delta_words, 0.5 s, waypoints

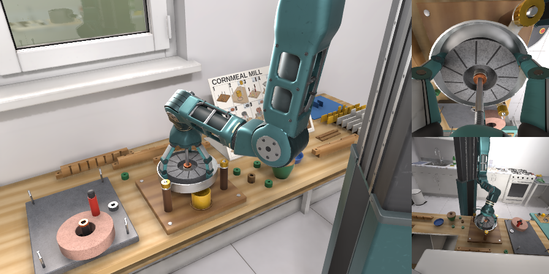R -65 553 786, 0 100 0, -1 0 -100, 128, tips 0 -73 153, 62 36 153, -62 36 153. Base. Camera 633, -1 50 87, 100 2 0

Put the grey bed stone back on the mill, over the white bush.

R down 1 near 1 cw 1 open 8t500496500i503502501m497502501 B500500500
